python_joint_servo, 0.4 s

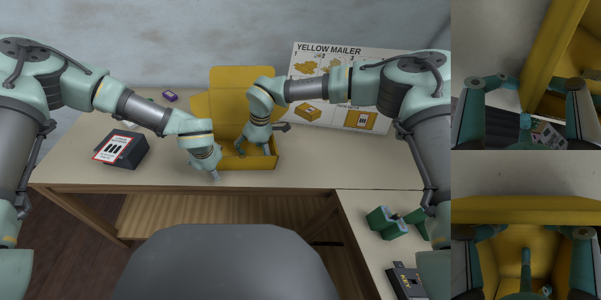R joints 100 20 -117 88 -104 79 71, 541 -102 15, 3 -1 -100, -87 48 -4, 65, tips 0 -41 143, 36 21 143, -34 20 143. L joints 104 19 -121 117 -132 70 53, 475 49 15, 32 -8 -94, 78 -54 31, 18, tips 0 16 129, 17 -9 130, -12 -8 127. Torso joints 282. Base. Head 0 48. Camera 101 0 516, 67 0 -74, 0 -100 0
right.servo_j([1.746, 0.351, -2.043, 1.539, -1.810, 1.377, 1.239])
right.gripper.move(0.065)
right.move_thumb(0.000, -0.041, 0.143)
right.move_index(0.036, 0.021, 0.143)
right.move_middle(-0.034, 0.020, 0.143)
left.servo_j([1.807, 0.332, -2.110, 2.050, -2.305, 1.229, 0.932])
left.gripper.move(0.018)
left.move_thumb(0.000, 0.016, 0.129)
left.move_index(0.017, -0.009, 0.130)
left.move_middle(-0.012, -0.008, 0.127)
torso.move(0.282)
base.move(0.000, 0.000, 0.000)
head.move(0.001, 0.839)

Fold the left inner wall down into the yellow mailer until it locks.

right.servo_j([1.719, 0.360, -2.050, 1.562, -1.847, 1.333, 1.292])
right.gripper.move(0.074)
right.move_index(0.039, 0.031, 0.147)
right.move_middle(-0.037, 0.022, 0.144)
left.servo_j([1.812, 0.295, -2.082, 1.920, -2.093, 1.241, 0.777])
left.gripper.move(0.020)
left.move_thumb(0.000, 0.019, 0.129)
left.move_index(0.019, -0.010, 0.131)
left.move_middle(-0.014, -0.009, 0.128)
head.move(-0.001, 0.838)
